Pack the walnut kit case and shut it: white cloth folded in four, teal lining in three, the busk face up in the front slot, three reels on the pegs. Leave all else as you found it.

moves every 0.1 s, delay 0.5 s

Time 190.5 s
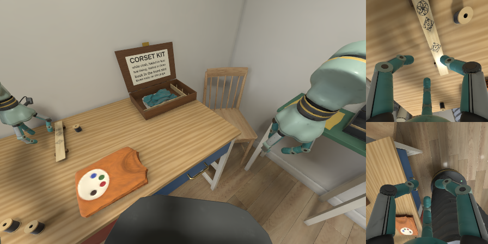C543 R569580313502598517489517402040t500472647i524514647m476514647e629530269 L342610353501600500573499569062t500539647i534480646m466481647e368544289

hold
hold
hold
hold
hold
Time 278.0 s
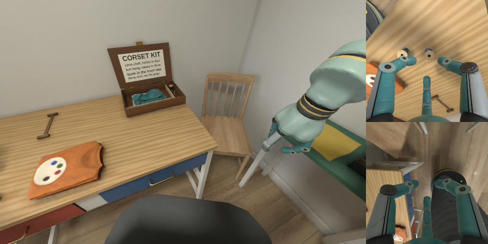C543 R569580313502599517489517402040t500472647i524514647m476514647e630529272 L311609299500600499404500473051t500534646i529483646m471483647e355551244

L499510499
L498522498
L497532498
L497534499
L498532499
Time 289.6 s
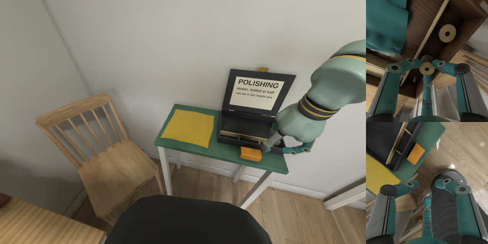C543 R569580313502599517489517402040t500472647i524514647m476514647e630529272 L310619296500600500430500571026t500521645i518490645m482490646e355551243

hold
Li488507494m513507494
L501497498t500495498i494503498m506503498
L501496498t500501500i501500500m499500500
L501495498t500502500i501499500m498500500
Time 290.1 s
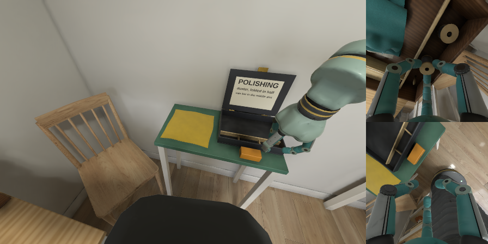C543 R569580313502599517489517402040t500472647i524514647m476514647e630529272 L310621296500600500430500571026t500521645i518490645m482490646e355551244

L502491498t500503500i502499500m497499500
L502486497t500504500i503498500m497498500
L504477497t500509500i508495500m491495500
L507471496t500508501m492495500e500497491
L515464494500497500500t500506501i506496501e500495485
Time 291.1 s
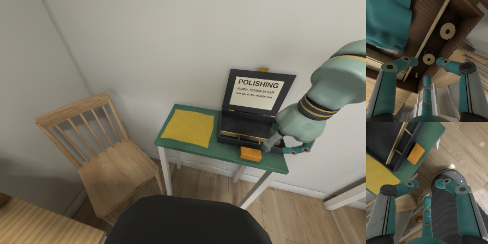C543 R569579313502599517489517402040t500472647i524514647m476514647e630529272 L312612295500600500429500571048t500532646i527484646m472484646e355549239

L518505495500490499500
hold
hold
hold
hold
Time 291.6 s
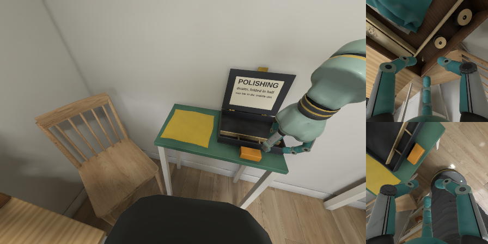C543 R568579313502599517489517402040t500472647i524514647m476514647e630529273 L324608292500600500415500553051t500534647i529483647m471483646e356548228

B499500502
B495501509
B489501520
B482502532
B477502542
B471502551
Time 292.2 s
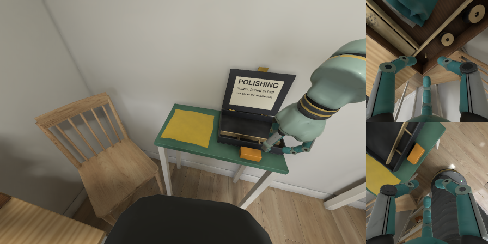C543 R568579313502599517489517402040t500472647i524514647m476514647e630529272 L327609291500600500413500549051t500534647i529483647m471483646e356549227

B466502560
B462502568
B459502574
B457502579
B454503583
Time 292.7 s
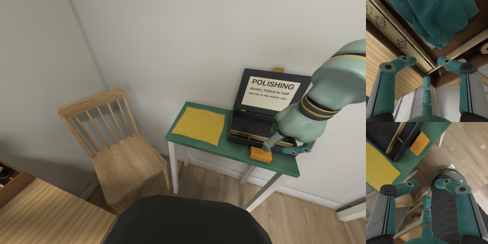C543 R568579313502598517489517402040t500472647i524514647m476514647e630529272 L327609291500600500413500549051t500534647i529483647m471483646e356548226

B453502585
B453502586
B454502585
B455502582
B456502577
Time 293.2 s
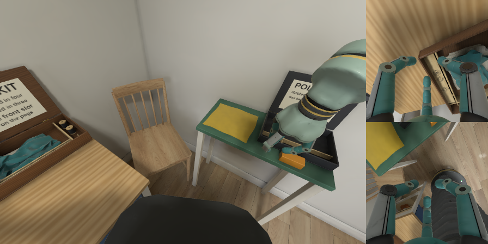C543 R569579313502599517489517402040t500472647i524514647m476514647e630529272 L327609291500600500413500549051t500534647i529483647m471483646e356549226

B460502572
B464503566
B468502558
B473502548
B479502538
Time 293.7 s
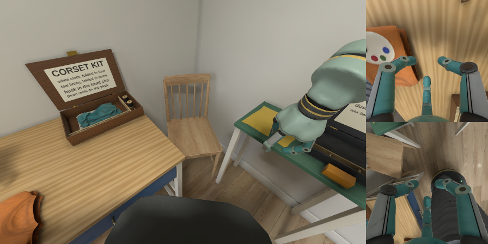C543 R569579313502599517489517402040t500472647i524514647m476514647e632529271 L327609291500600500413500549051t500534647i529483647m471483646e357549233

B485502528
B490501518
hold
hold
hold
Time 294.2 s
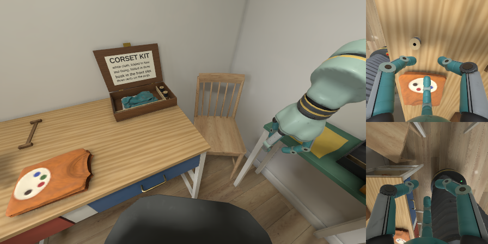C543 R569579314502598517489517402040t500472647i524514647m476514647e631530273 L327609292500600500413500549051t500534647i529483647m471483646e356549230

hold
hold
hold
hold
hold
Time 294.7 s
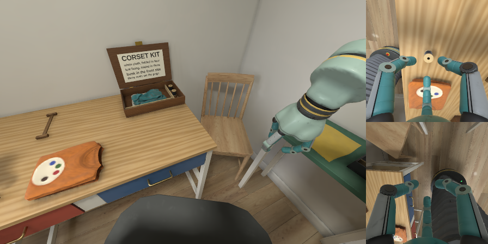C543 R569580313502599517489517402040t500472647i524514647m476514647e630529273 L327609292500600500413500549051t500534647i529483647m471483646e356549227

hold
L503510501
L504522503
L505532504
L504534504
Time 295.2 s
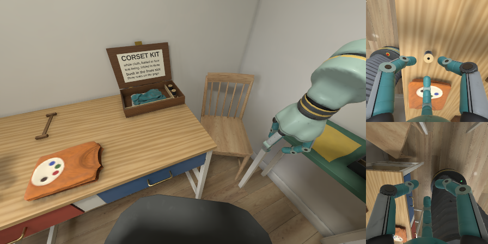C543 R569579313502598517489517402040t500472647i524514647m476514647e630529273 L327609291500600500413500549051t500534647i529483647m471483646e356549227

L503532502
L502527500
L501517499
hold
L501500499
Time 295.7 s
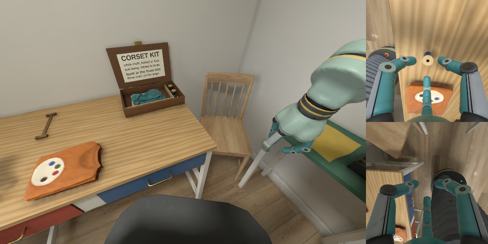C543 R569579313502599517489517402040t500472647i524514647m476514647e630529273 L328620293500600500413500549051t500534647i529483647m471483646e356551229

hold
hold
Lt500495500i497502500m503502500
Lt500488500i490506500m510506500
Lt500488500i490506500
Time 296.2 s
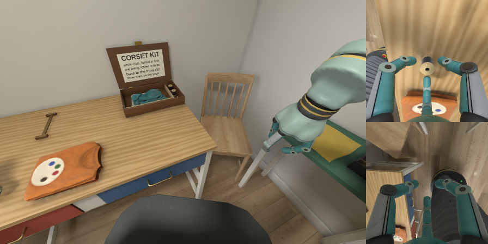C543 R569579313502599517489517402040t500472647i524514647m476514647e630529273 L328626293500600500413500549051t500534647i529483647m471483646e355552230

Lt500488500i490506500m510506500
Lt500492500i490506500m510506500
Lt500495498i494504497m506503497
Lt500491495i488507493m511506493
Lt500487493i484509490m516509490
hold
Lt500488494
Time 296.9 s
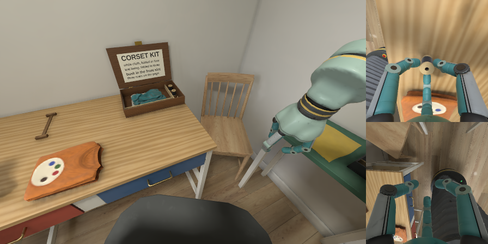C543 R569579313502599517489517402040t500472647i524514647m476514647e630529273 L328626293500600500413500549029t500521647i520488647m480489647e355552230

Li486509492
hold
hold
L501487499
L501474499e500498498
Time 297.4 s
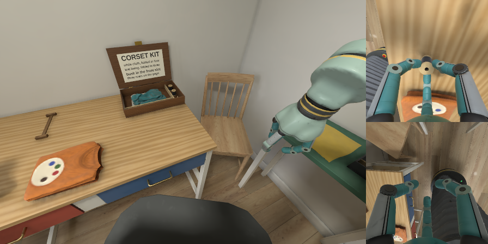C543 R569579313502599517489517402040t500472647i524514647m476514647e630529273 L328626293500600500413500549026t500520646i518489646m481490646e356552230

L502456501e501494498
L504447505500501500500e500490504
L511450520500503500500e499491515
L519462536500505500500
L526477551500507500500
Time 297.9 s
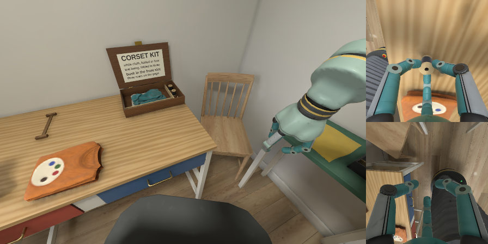C543 R569579313502599517489517402040t500472647i524514647m476514647e630529272 L328622293500600500413500549026t500520646i518489646m481490646e356551229

L529486558500508500500
L530491560500509500500
L531492560500509500500
L531492559500509500500
L531492559500509500500
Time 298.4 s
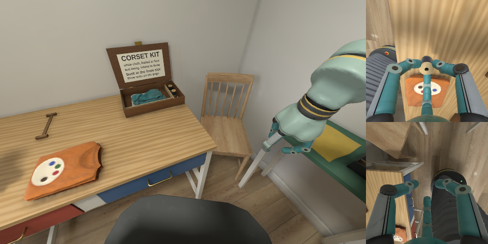C543 R569579313502598517489517402040t500472647i524514647m476514647e630529273 L332605301500600500415500552026t500520646i518489646m481490646e355549237

L530492559500509500500
L529492558500508501500
Re499499501 L526493552501507501500e520500554
L522493543501506501500
L516494529501505500500
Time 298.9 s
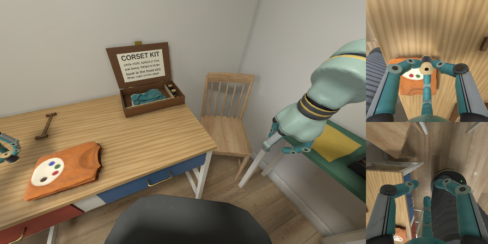C543 R568579313502599517489517402040t500472647i524514647m476514647e630529272 L345602327500600500422501563026t500520646i518489646m481490646e357552260

L511495518
L506497508
hold
L501499500t500489495i486510492m516507492
hold
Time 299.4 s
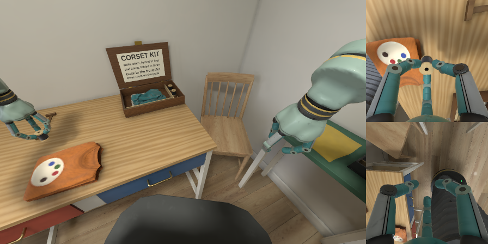C543 R568579313502599517489517402040t500472647i524514647m476514647e630529272 L356600349500600500430500571026t500520646i518489646m481490646e365552281

hold
hold
B501502495
B503504485
B505508474
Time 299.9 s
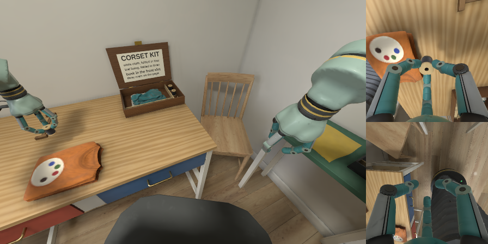C543 R568579313502598517489517402040t500472647i524514647m476514647e630529272 L358599353500600500431500572026t500520646i518489646m482489646e366552284

Lm514508493 B507511463
B509514453
B512516444
B514518436
B515520429
